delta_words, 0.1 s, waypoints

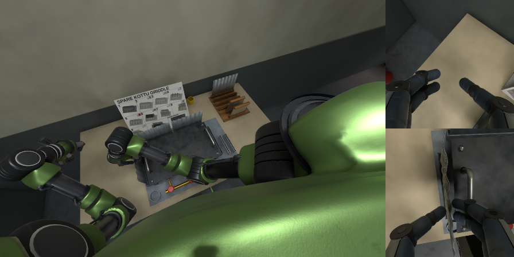R -303 665 171, 12 99 4, 91 -13 40, 9, tips 0 -14 144, 12 12 146, -12 12 146. L -555 587 187, -40 90 18, 53 7 84, 30, tips 0 24 145, 12 -23 147, -12 -22 147. Base. Camera 845, 0 88 48, 100 0 0

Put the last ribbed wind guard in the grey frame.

R left 1 up 24 tipaway 0 open 6t500498501i500503501m500503501 L right 0 tipaway 0t500500500i500500500m500500501 B500500500
